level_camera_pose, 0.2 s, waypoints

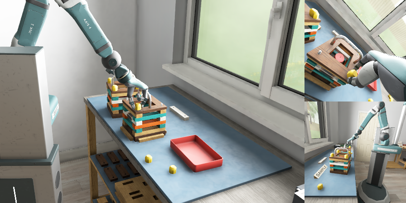R -44 537 1251, 2 100 -5, 94 0 35, 11, tips 15 27 125, 15 63 125, 6 43 69. Base. Camera 714, 1 38 92, 100 -3 0
R489634563502600495594500535011t500500500i500500500m500500500 B500500500

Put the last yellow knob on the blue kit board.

R489634563502600495594500535000t501512497i501490497m500500497
